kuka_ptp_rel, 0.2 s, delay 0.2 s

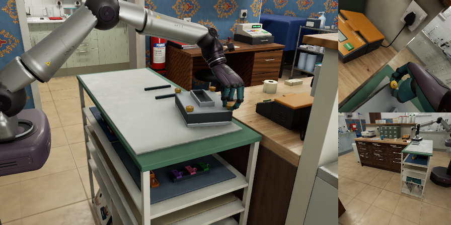R joints -2 53 3 52 -41 69 87, 733 -61 940, 0 0 -100, 34 -94 0, 14, tips 8 31 123, 24 59 125, 6 63 126, -10 41 57, -21 41 52. Torso joints 610. Base. Camera 217 -825 1294, 33 86 -40, 93 -35 2

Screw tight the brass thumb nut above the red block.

PTP_REL {A1 -0.73, A2 4.23, A3 -1.24, A4 -7.85, A5 1.67, A6 7.65, A7 4.16}
GRIP(0.5)
SET_thumb({thumb_x 1.5, thumb_y 0.5, thumb_z -0.2})
SET_index({index_x -0.3, index_y -1.1, index_z -0.8})
SET_middle({middle_x 0.5, middle_y 1.1, middle_z 0.2})
